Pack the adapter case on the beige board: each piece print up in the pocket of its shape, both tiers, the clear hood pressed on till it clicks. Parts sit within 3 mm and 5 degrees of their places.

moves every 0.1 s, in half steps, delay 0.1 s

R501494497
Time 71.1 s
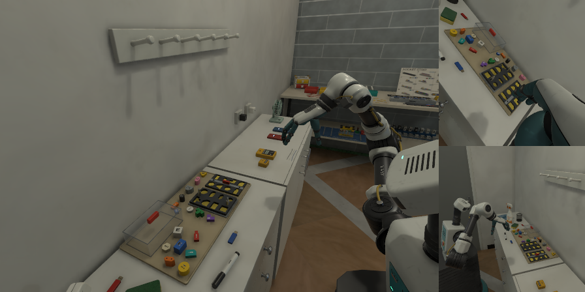C526 R572588432500600500401500512096t515488623i521606624m504606625r487607622l472604602e653595440

R501492497e494504507
R503486497e494498507
R505476496e497490508
R505466496501500502500e496482510
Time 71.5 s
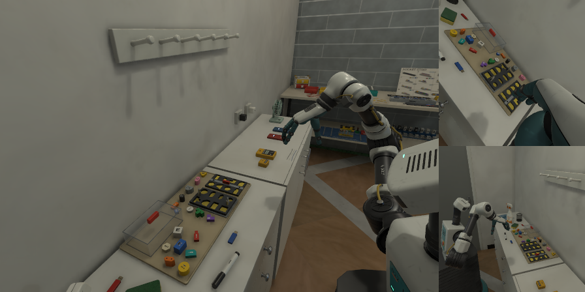C526 R572587432500600500401500512096t515488623i521606624m504606625r487607622l472604602e653594440

R502460495e495476513
R502456495e495468513
R500448496e506450504
R500442496e517434493
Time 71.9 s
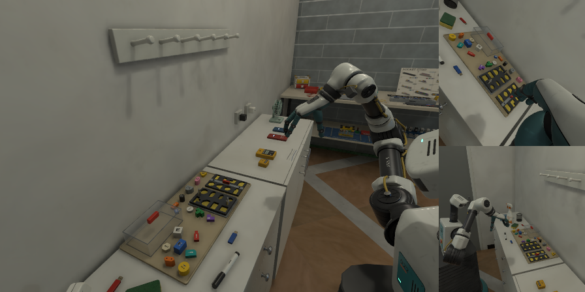C526 R573579432499600500401499512096t515488623i521606624m504606625r487607622l472604602e654587440

R500438496e523426487
R500442496e513438495
R498446496e507448501
R497450499e503456507
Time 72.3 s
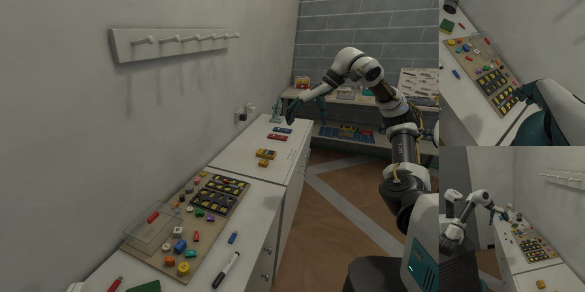C526 R573567432499600500401499512096t515488623i521606624m504606625r487607622l472604602e659570437

R499452498e501458508
R498452496e502456506
R498452494e505452502
R498448494e508448499
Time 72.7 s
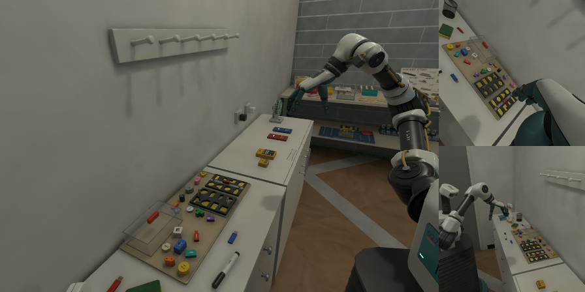C526 R573558432499600500401499512096t515488623i521606624m504606625r487607622l472604602e661559437

R498448496e504450500
R497452497e501458508
R497454497e500458506
R497454497e500458506
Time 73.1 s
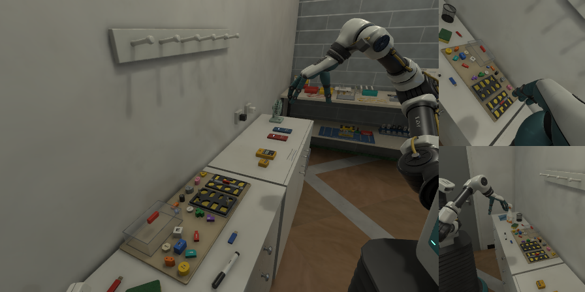C526 R573548432499600500401499512096t515488623i521606624m504606625r487607622l472604602e663546435

R497450497e503452503
R497450497e503450501
R497452497e502456504
R497452497e500458504
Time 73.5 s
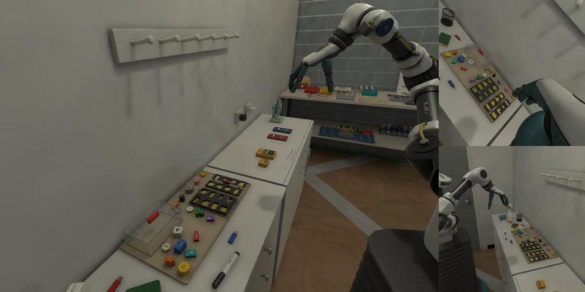C526 R573539432499600500401499512096t515488623i521606624m504606625r487607622l472604602e665534434

R495452498e501454502
R495456498e500458504
R496456495e500458504
R496456495e500460504
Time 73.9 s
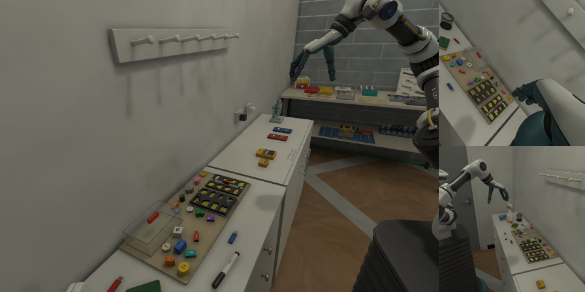C526 R573530432499600500401499512096t515488623i521606624m504606625r487607622l472604602e666523433

R497456497e497464508
R497456497e497464508
R495458498e497464508
R495458498e498462505
